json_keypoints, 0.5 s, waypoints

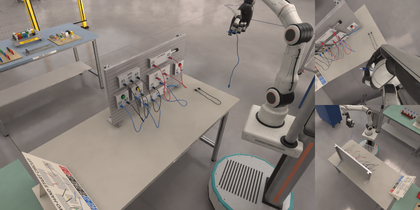R 431 -130 577, 2 87 -49, 24 -48 -85, 0, tips 24 51 155, 26 78 157, 9 64 89, -15 61 80, -31 59 72. Base. Camera 179 1271 1093, 37 -69 -63, -88 -48 1
{"arm": {"points": [429.0, -234.3, 635.8, 428.4, -124.9, 585.5, 433.2, -134.5, 568.6], "thumb": [24.2, 51.0, 154.9], "index": [26.1, 77.9, 156.8], "middle": [9.5, 64.2, 88.6], "ring": [-14.7, 61.1, 79.6], "little": [-31.3, 59.3, 72.4]}, "base": [0.0, 0.0, 0.000]}

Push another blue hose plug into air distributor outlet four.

{"arm": {"points": [428.5, -234.7, 636.0, 428.0, -125.3, 585.7, 432.8, -134.8, 568.8], "thumb": [25.2, 57.0, 153.0], "index": [26.9, 72.9, 153.9], "ring": [-15.1, 61.6, 79.2], "little": [-30.6, 59.2, 72.4]}, "base": [14.0, 17.9, -0.029]}
